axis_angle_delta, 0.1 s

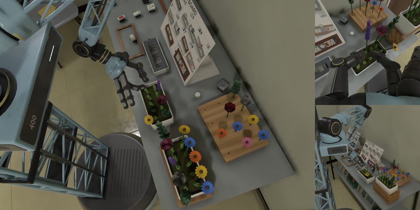R 341 272 209, 69 -28 -67, -30 -95 8, 13, tips 0 -19 175, 30 125 157, 0 17 178, -30 125 157. Camera 568 -251 1094, -16 42 -90, 99 4 -16

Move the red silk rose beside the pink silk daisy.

position: 0.9 1.0 2.4; rotation: -0.01 -0.44 -0.90 1.1; thumb: 0.0 0.1 0.0; index: 0.0 0.1 0.0; middle: 0.0 -0.1 0.0; ring: 0.0 0.0 0.1
